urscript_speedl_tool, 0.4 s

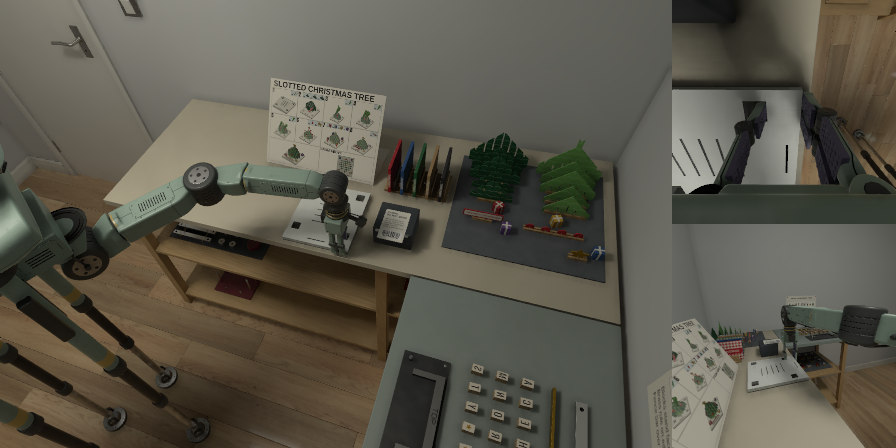R -77 1071 799, 0 100 1, -33 1 -94, 41. Base. Camera 1097, -7 77 63, 100 9 0

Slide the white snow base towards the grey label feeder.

speedl(in_tool([0.000, 0.001, 0.004, -0.01, 0.00, -0.01]), a=5)
rq_move(147)
set_base([0.000, 0.000, 0.000])
